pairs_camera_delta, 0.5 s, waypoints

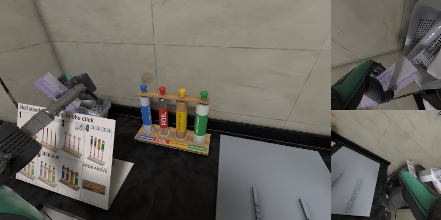R 439 133 234, 3 83 56, 55 -49 68, 14, tips 15 26 124, 15 67 125, 6 44 74, -10 40 66, -22 39 60. L -478 -81 746, -89 39 22, 9 65 -76, 47, tips 15 -15 124, 21 -77 125, 4 -77 125, -12 -77 122, -29 -76 109. Base. Head 25 30. Camera 1360, -4 -83 -56

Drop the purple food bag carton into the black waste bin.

R: position x=+0 y=+0 z=+0 thumb thumb_x=+0 thumb_y=+0 thumb_z=+1 index index_x=+0 index_y=+0 index_z=+0 middle middle_x=+0 middle_y=+0 middle_z=+0 ring ring_x=+0 ring_y=+1 ring_z=+0 little little_x=+0 little_y=+0 little_z=+0 | L: position x=-60 y=+3 z=-23 rotation rx=+1.0 ry=+2.1 rz=-3.0 grip=-15 thumb thumb_x=-1 thumb_y=-24 thumb_z=-5 index index_x=+0 index_y=+13 index_z=-2 middle middle_x=+0 middle_y=+6 middle_z=-1 ring ring_x=+1 ring_y=+3 ring_z=-1 little little_x=+1 little_y=+2 little_z=+0 | base forward=+0 left=+0 turn_left=+0.0
